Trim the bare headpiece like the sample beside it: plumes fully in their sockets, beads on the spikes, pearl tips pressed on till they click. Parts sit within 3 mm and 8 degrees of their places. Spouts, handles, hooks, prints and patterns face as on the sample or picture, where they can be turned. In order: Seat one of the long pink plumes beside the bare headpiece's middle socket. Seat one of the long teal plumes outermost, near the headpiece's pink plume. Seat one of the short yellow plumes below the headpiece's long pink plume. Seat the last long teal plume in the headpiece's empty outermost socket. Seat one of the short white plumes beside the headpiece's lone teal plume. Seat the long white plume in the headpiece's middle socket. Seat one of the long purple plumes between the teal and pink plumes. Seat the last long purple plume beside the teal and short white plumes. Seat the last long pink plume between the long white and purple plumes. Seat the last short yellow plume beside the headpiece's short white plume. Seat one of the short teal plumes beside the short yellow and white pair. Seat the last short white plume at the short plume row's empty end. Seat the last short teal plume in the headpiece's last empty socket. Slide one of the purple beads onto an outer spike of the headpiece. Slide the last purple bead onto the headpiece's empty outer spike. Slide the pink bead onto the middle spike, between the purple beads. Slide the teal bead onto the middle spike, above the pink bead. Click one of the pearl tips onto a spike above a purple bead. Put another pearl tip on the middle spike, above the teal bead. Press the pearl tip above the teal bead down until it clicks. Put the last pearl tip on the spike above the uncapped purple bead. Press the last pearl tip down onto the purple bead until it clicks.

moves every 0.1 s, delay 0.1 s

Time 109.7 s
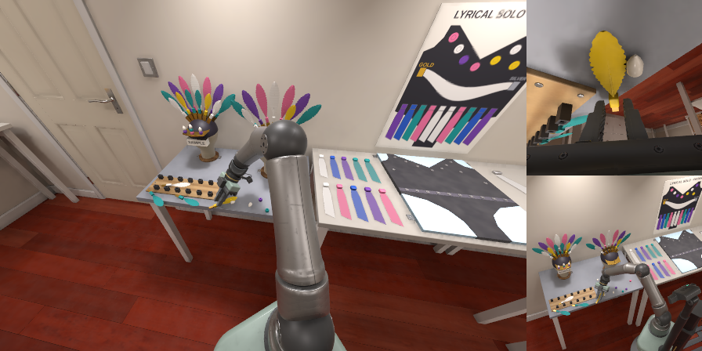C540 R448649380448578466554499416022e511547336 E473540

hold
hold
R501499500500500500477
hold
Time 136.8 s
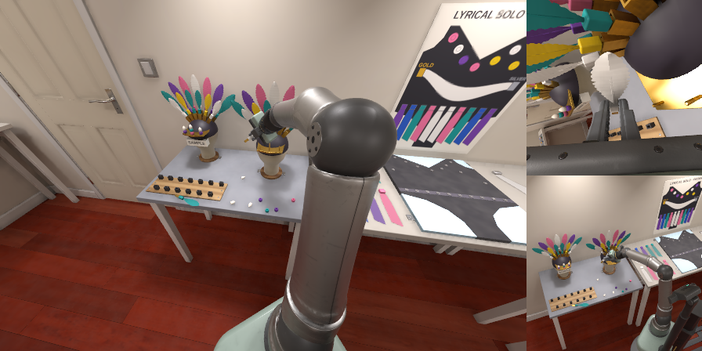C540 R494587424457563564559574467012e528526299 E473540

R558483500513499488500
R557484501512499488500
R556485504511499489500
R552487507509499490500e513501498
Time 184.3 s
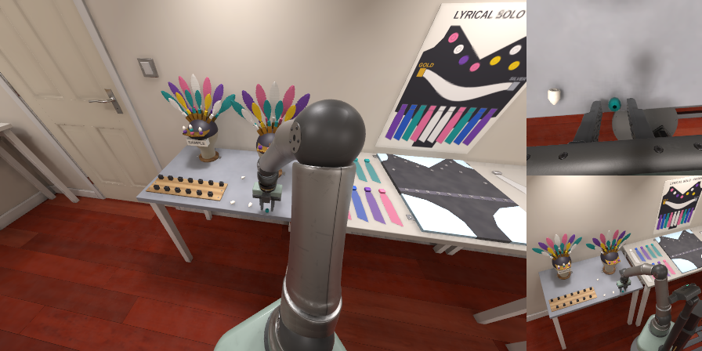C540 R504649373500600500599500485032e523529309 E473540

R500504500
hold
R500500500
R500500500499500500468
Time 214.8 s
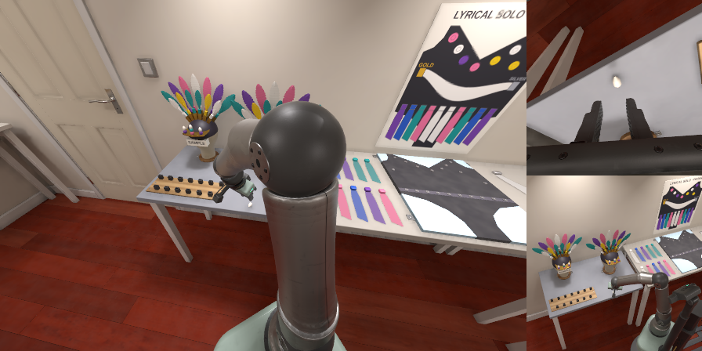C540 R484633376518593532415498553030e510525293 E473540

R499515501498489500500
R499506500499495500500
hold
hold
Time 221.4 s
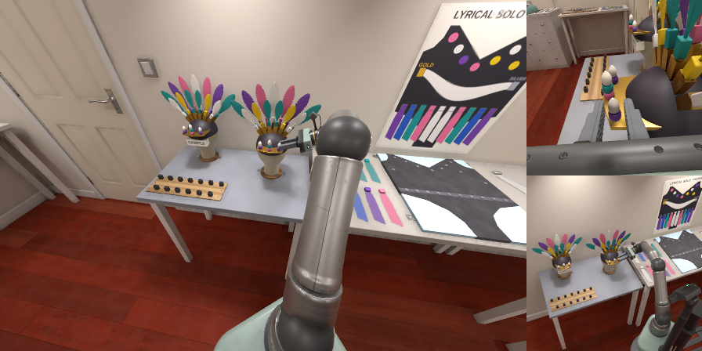C540 R517595415407534515516500599024e539542328 E473540

R498495500501500503500
R497490499501500506500
R495484498501500510500
R495483498502500510500
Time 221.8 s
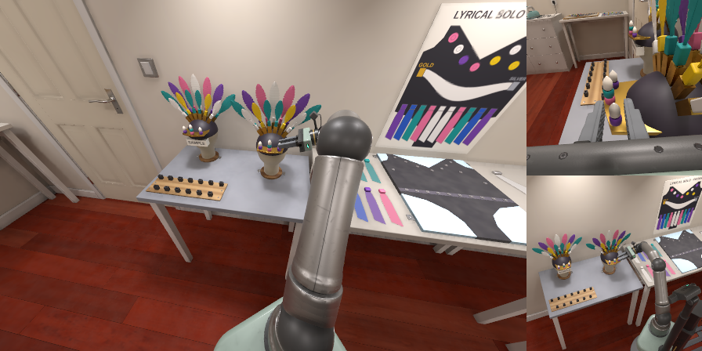C540 R516592415406529515516500599024e539542328 E473540

R497487499502500507500
R498493499501500505500
hold
R500500500
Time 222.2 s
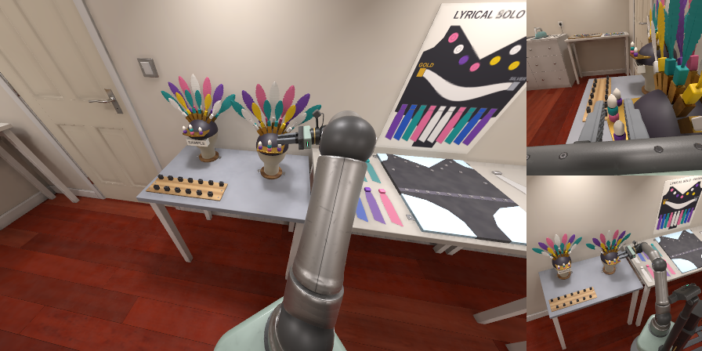C540 R515587414403518516516500599024e541541327 E473540

hold
R500500500500500500476
hold
hold
hold
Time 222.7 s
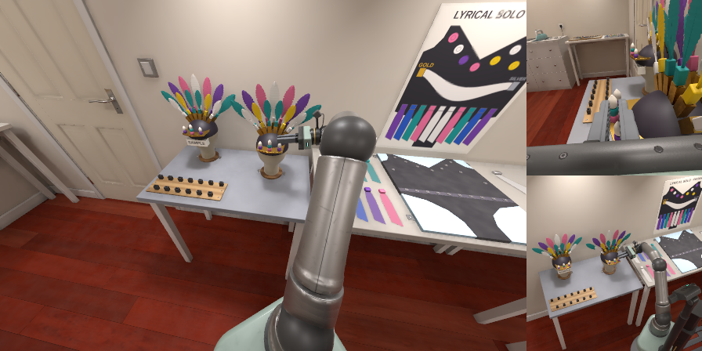C540 R514587414403517516516500599000e541542327 E473540

R500502500
R500506500
R499511500
R499515500
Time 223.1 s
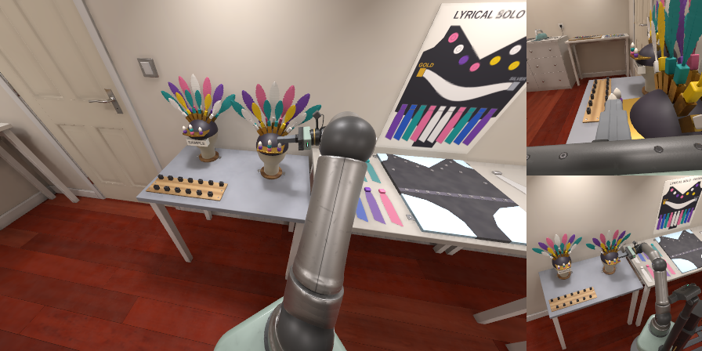C540 R514588414403517516516500599000e541542328 E473540

R499515501
R500519502
R500520502498500498500
R500521502
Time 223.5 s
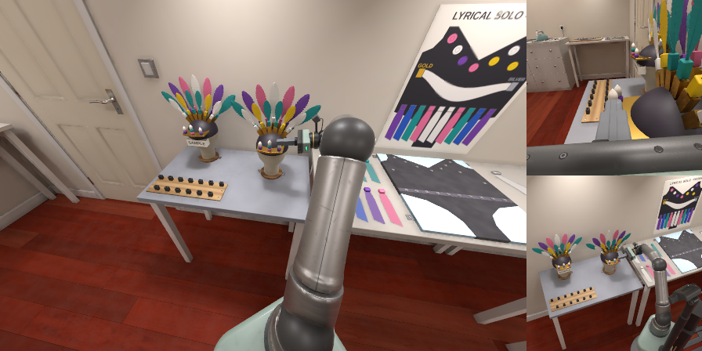C540 R514590414402514516515497599000e541543330 E473540

hold
hold
R500517502
R500513502
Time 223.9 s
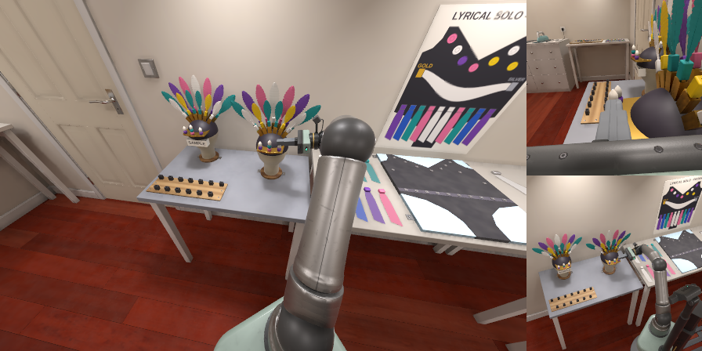C540 R514589414402513516515497599000e541543330 E473540

R500504502
R501495502
R501490502
R500489500
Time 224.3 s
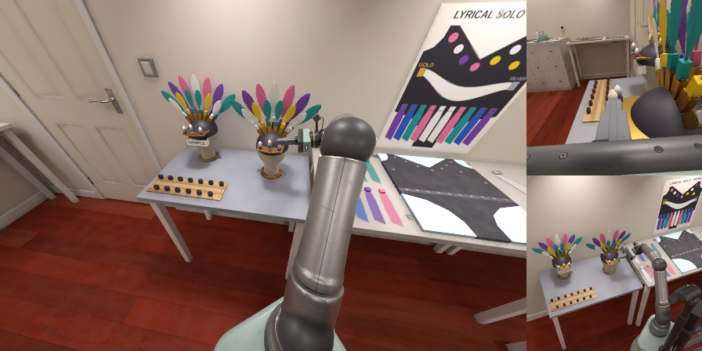C540 R514588414403517515515500599000e541542327 E473540

hold
R500498500
hold
hold
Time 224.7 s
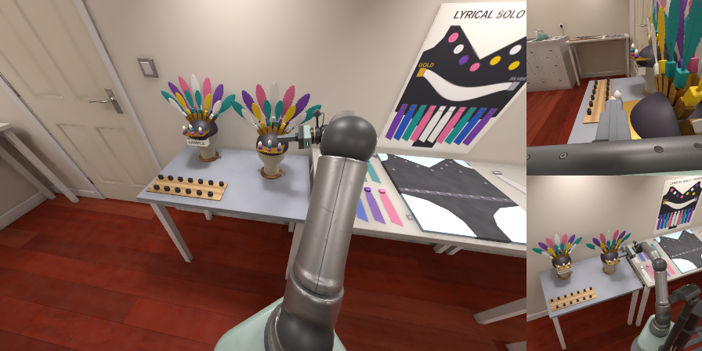C540 R514586414403518515515500599000e541541327 E473540

R500495500499501499500
R501488500498503498500
R503476498496509494500
R505466496493515490500
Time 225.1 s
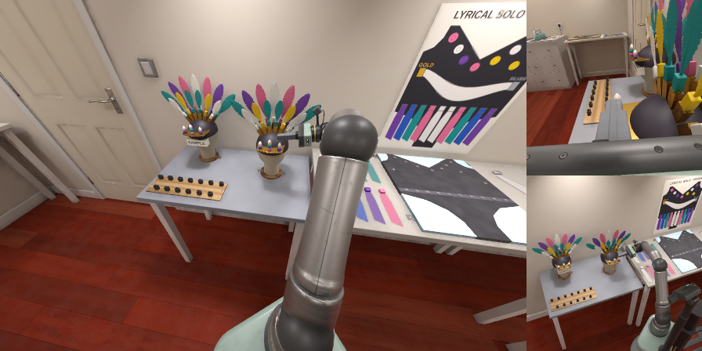C540 R515582414404521519519502598000e539538322 E473540

R508463488491521487500
R514469483491525486500
R517476475491526487500
R520484471491527487500
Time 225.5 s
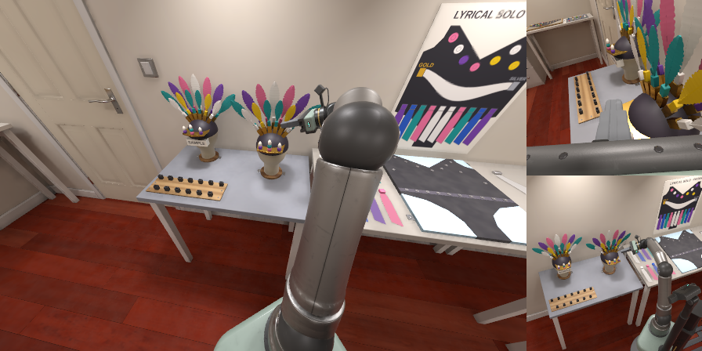C540 R520567408421542544551507586000e530525297 E473540

R524490467492527488500
R526496465494527489540
R524502470495522491540
R520505478497516494540
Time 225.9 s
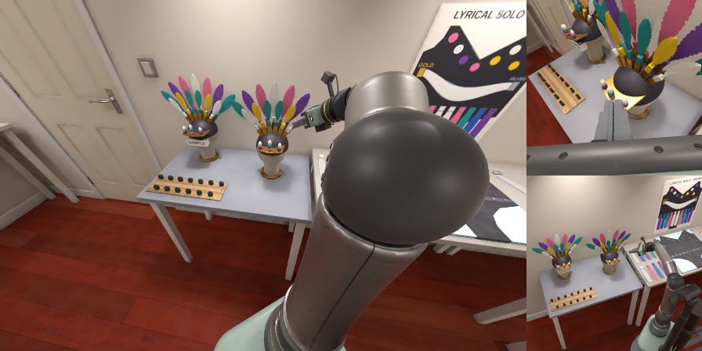C540 R530564394452559565582503557030e524521270 E473540

R515508492498510496540
R510508501498506497540
R505505504499503499528
hold
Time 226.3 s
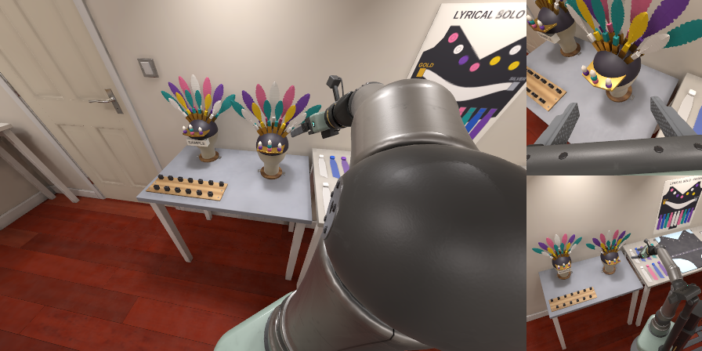C540 R536567390465563569589500545106e523521266 E473540

hold
hold
hold
hold
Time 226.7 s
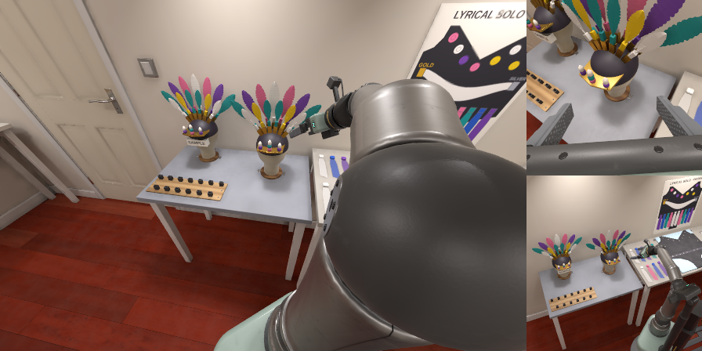C540 R536566391465563570589500545108e523521266 E473540

hold
hold
hold
hold
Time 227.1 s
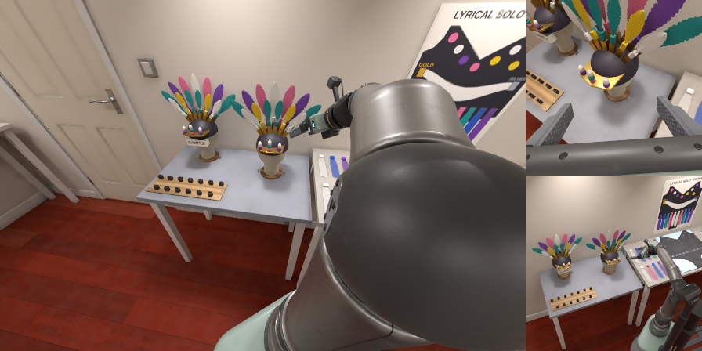C540 R536567391465563569589500545108e523521266 E473540

hold
hold
hold
hold
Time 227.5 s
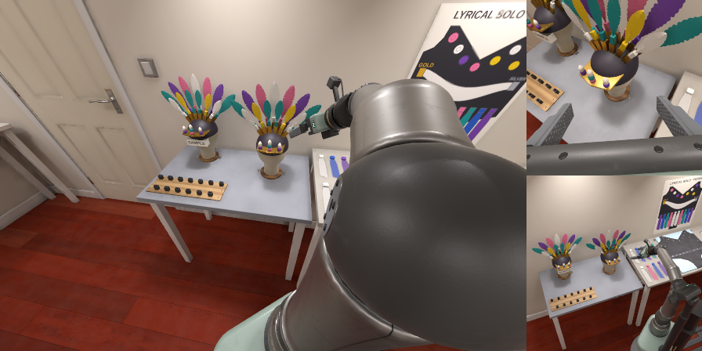C540 R536567391465563569589500545108e523521266 E473540

done
